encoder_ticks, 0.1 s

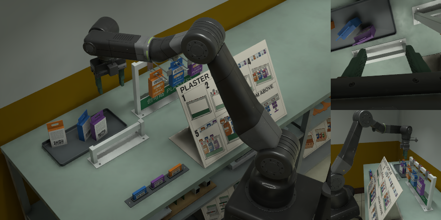R joints -7 42 55 0 83 -143, 665 3 206, 0 0 -100, -51 -86 0, 70. Torso joints 413. Base. Camera -204 1121 1363, 37 -64 -67, -87 -49 -2
1973,2526,2679,2046,2988,424,70,413,0,0,2048

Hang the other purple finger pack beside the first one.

1943,2565,2669,2051,2960,278,70,413,0,0,2048
